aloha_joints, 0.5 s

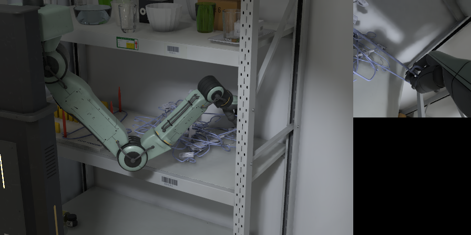R joints 57 31 104 31 -90 -34, 526 -468 167, 24 -15 -96, 94 -20 27, 0, tips 21 69 140, 33 68 150, 6 58 148, -14 52 67. Torso joints 498. Base. Camera -1272 -1102 901, 84 42 -35, 44 -90 -1
[1.001, 0.546, 1.822, 0.533, -1.578, -0.586, 0.00, 0.021, 0.069, 0.140, 0.033, 0.068, 0.150, 0.006, 0.058, 0.148, -0.014, 0.052, 0.067, 0.498, 0.000, 0.000, 0.000]

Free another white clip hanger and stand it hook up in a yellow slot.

[0.957, 0.539, 1.782, 0.434, -1.589, -0.602, 0.00, 0.023, 0.078, 0.136, 0.028, 0.051, 0.144, 0.006, 0.048, 0.142, -0.014, 0.051, 0.067, 0.497, 0.000, 0.000, 0.001]
